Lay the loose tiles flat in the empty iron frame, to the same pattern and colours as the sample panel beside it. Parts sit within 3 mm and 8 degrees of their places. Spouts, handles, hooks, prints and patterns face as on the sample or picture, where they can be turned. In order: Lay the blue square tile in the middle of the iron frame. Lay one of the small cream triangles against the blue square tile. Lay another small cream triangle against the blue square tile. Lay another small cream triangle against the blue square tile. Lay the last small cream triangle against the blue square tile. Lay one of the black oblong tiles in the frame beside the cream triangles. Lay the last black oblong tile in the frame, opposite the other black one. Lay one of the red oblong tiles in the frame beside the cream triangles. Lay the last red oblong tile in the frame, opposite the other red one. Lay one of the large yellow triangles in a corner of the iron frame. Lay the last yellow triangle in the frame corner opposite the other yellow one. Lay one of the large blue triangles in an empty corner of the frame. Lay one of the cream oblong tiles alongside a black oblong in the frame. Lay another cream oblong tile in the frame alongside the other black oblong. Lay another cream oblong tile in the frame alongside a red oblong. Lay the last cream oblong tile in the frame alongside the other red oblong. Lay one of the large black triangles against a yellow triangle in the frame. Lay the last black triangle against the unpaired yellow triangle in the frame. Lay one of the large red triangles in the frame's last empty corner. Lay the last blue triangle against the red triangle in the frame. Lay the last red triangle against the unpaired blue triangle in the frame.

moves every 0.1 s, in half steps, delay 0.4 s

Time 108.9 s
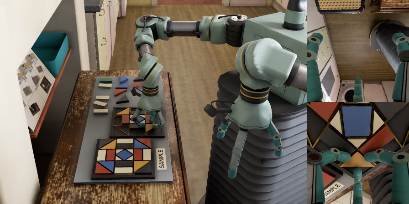C532 R498713539500600500596500527034t500474632i521512633m478512632e497639608 L552645416500600500449500586142t500582647i571459647m429459647e617604397

R501494502e498492497
R501486504
R497478517
R492476537500502500500
R483480566500504500500
R474488597500508500500
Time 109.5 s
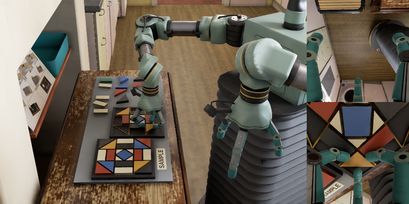C532 R498713540500600500596500527035t500474632i522512633m478513632e497638608 L552645416500600500449500586142t500582647i571459647m429459647e617604397

R466494620500508500500
R462498636500510500500
R460498640500510500500
R461498641500510500500
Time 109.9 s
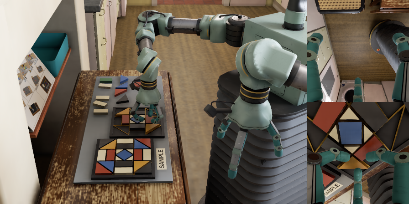C532 R495709549500600500597500525035t500474632i522512633m478513632e501635618 L552645416500600500449500586142t500582647i571459647m429459647e617604397

R460496640501510502500
R461496638501510502500
R461496638501510502500
R461498638500510500500
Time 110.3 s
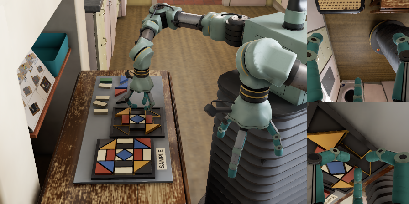C532 R488710574500600500598500519035t500474632i522512633m478513632e514634637 L552645416500600500449500586142t500582647i571459647m429459647e617604397

R460498640500508500500
R460498640502510499500
R460498640503510500500
R461500638501510502500
